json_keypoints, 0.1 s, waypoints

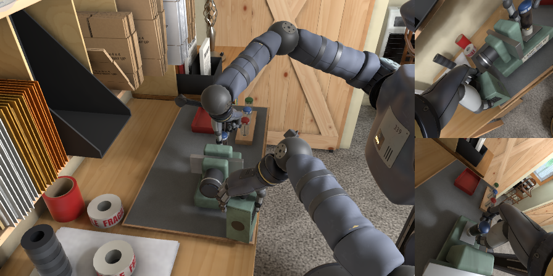R 548 -103 149, 0 0 -100, -23 -97 0, 36, tips 15 22 124, 24 72 125, 7 73 126, -10 40 66, -21 39 59. L 491 137 126, 0 0 -100, -95 31 0, 53, tips 15 -14 124, 20 -82 125, 4 -82 125, -13 -82 122, -28 -82 109. Base. Camera 520 702 751, 7 -80 -60, -100 -6 -4
{"right": {"points": [547.4, -102.3, 269.1, 554.0, -75.6, 148.9, 541.1, -129.9, 149.2], "thumb": [14.8, 21.7, 124.4], "index": [23.5, 72.4, 125.5], "middle": [6.6, 72.6, 125.6], "ring": [-9.9, 39.9, 66.0], "little": [-21.4, 39.4, 59.0]}, "left": {"points": [491.9, 136.9, 245.6, 456.7, 148.5, 125.7, 526.1, 125.6, 125.4], "thumb": [14.8, -13.8, 124.4], "index": [20.5, -81.7, 125.3], "middle": [3.9, -82.1, 125.4], "ring": [-12.6, -82.2, 121.5], "little": [-27.7, -81.6, 109.3]}, "base": [0.0, 0.0, 0.000]}

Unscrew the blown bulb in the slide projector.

{"right": {"points": [547.1, -103.7, 269.3, 555.9, -77.4, 149.3, 538.7, -130.3, 149.4], "thumb": [15.0, 22.1, 124.4], "middle": [6.2, 72.2, 125.5], "little": [-20.9, 39.5, 58.9]}, "left": {"points": [491.7, 136.2, 246.8, 463.6, 145.5, 126.9, 518.9, 127.2, 126.7], "thumb": [17.4, -68.8, 100.5], "index": [20.7, -48.7, 117.2], "middle": [3.9, -63.2, 121.3], "ring": [-12.1, -75.0, 120.7], "little": [-26.4, -79.0, 109.5]}, "base": [-0.2, 0.0, 0.000]}
